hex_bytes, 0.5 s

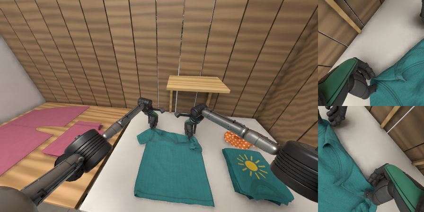R 174 512 453, 1 94 -33, -1 33 94, 21, tips 16 30 124, 20 65 125, 4 66 125, -13 64 122, -28 66 110. L -50 514 540, -12 96 -25, -40 -27 -88, 19, tips 15 -30 124, 22 -64 125, 3 -64 125, -13 -66 122, -28 -66 110. Base. Camera 1342, -1 54 84, 100 2 0

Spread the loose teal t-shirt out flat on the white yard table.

7B885476172680C7E2B887FE8207FD7F87F480F7FF7E280180081F80180481F8017B67AA7798B47E37F8BA68017BE8007FB82C8067FE80E8117F97F37F77F97D27F9800800800
